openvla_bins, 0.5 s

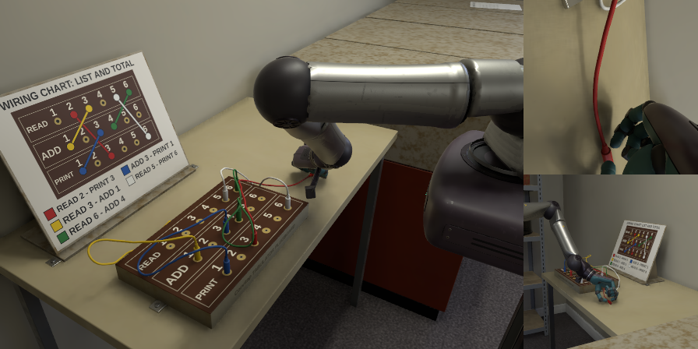R 145 -5 1165, 40 33 85, -81 -31 50, 7, tips 18 31 106, 18 63 108, 6 43 74, -10 40 66, -22 40 60. Base. Camera 612, 0 -85 -52

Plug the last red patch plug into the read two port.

128 133 131 128 128 128 0 127 132 128 128 124 128 128 128 128 128 128 128 128 128 128 128 128 128
